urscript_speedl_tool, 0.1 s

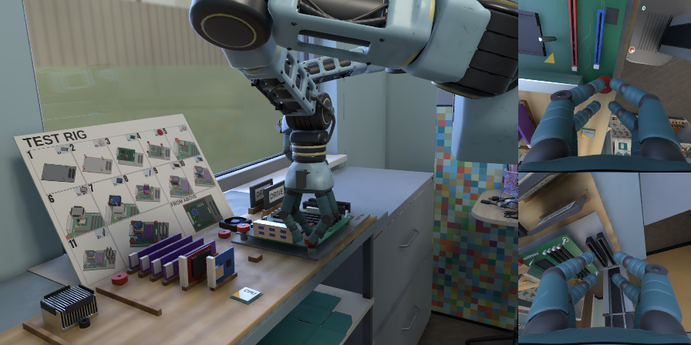R 114 208 1041, 20 93 -31, 84 0 55, 23, tips 19 -20 131, 19 19 131, -19 19 131, -19 -19 131. L 78 281 731, -3 100 -6, 89 0 -45, 6, tips 19 14 132, 19 -7 129, -19 -14 131, -19 13 131. Base. Camera 342, -1 22 98, 100 5 0

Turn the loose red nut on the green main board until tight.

speedl(in_tool([0.000, 0.000, 0.000, 0.00, 0.00, 0.00]), a=5) # right
rq_move(202) # right
set_thumb([0.000, 0.000, 0.000]) # right
set_index([0.000, 0.000, 0.000]) # right
set_middle([0.000, 0.000, 0.000]) # right
set_ring([0.000, 0.000, 0.000]) # right
speedl(in_tool([0.003, -0.019, -0.001, 0.14, -0.02, 1.07]), a=5) # left
rq_move(207) # left
set_thumb([0.000, 0.000, 0.000]) # left
set_index([0.000, 0.000, 0.000]) # left
set_middle([0.000, 0.000, 0.000]) # left
set_ring([0.000, 0.000, 0.000]) # left
set_base([0.000, 0.000, 0.00])
